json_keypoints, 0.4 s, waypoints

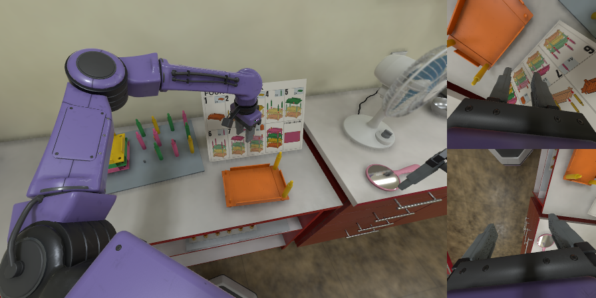R 401 -233 372, 0 0 -100, 56 83 0, 94. L 577 181 185, 7 -3 -100, 41 91 0, 38. Base. Head 27 51. Camera 118 34 691, 56 28 -78, 45 -89 0
{"right": {"points": [400.9, -233.7, 492.3, 368.5, -280.5, 372.3, 432.7, -186.2, 372.4]}, "left": {"points": [568.1, 184.7, 304.7, 588.7, 207.0, 185.1, 564.9, 154.3, 185.1]}, "base": [0.0, 0.0, 0.000], "head": [0.465, 0.891]}

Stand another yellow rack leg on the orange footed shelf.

{"right": {"points": [400.7, -233.9, 492.0, 368.5, -280.8, 372.0, 432.7, -186.6, 372.1]}, "left": {"points": [531.1, 351.0, 290.3, 561.6, 366.6, 171.7, 531.7, 317.0, 171.6]}}
